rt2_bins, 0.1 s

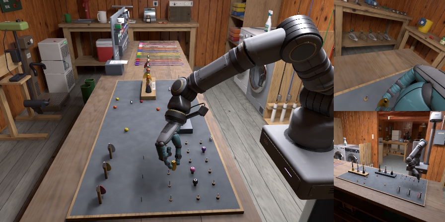R 522 116 95, -23 37 -90, 86 52 0, 5, tips 13 26 104, 13 51 106, 5 37 58. Base. Camera 571 638 535, -5 -88 -46, -100 6 0

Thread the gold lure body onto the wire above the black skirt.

0 125 112 137 128 128 117 249 128 128 128 128 128 128 128 128 128 128 128 128
